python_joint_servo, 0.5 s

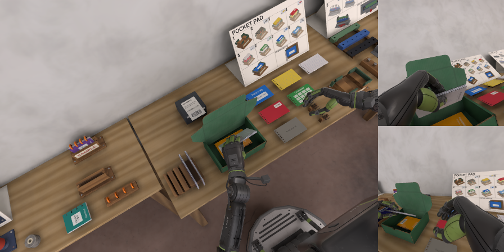R joints 2 78 -8 124 87 -23 39, 446 -223 202, 18 74 -65, 97 0 26, 25, tips 15 27 125, 21 67 125, 4 67 125, -12 68 122, -28 69 109. L joints 13 33 -32 122 3 -29 55, 498 61 145, 54 -58 -60, -72 5 -69, 2, tips 15 -38 124, 21 -55 126, 4 -55 125, -12 -54 122, -27 -53 109. Torso joints 420. Base. Camera 187 324 1070, 46 -12 -88, -49 -86 -15
right.servo_j([0.030, 1.353, -0.145, 2.164, 1.515, -0.402, 0.673])
right.gripper.move(0.025)
right.move_thumb(0.015, 0.027, 0.125)
right.move_index(0.021, 0.067, 0.125)
right.move_middle(0.004, 0.067, 0.125)
right.move_ring(-0.012, 0.068, 0.122)
right.move_little(-0.028, 0.069, 0.109)
left.servo_j([0.224, 0.571, -0.559, 2.123, 0.058, -0.503, 0.956])
left.gripper.move(0.002)
left.move_thumb(0.015, -0.038, 0.124)
left.move_index(0.021, -0.055, 0.126)
left.move_middle(0.004, -0.055, 0.125)
left.move_ring(-0.012, -0.054, 0.122)
left.move_little(-0.027, -0.053, 0.109)
torso.move(0.420)
base.move(0.000, 0.000, 0.000)

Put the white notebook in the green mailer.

right.move_thumb(0.015, 0.026, 0.125)
right.move_middle(0.004, 0.067, 0.126)
left.servo_j([0.230, 0.518, -0.580, 1.913, 0.036, -0.326, 0.930])
left.gripper.move(0.000)
left.move_thumb(0.013, -0.050, 0.119)
left.move_index(0.020, -0.047, 0.122)
left.move_middle(0.004, -0.052, 0.124)
left.move_ring(-0.012, -0.052, 0.121)
left.move_little(-0.026, -0.052, 0.109)
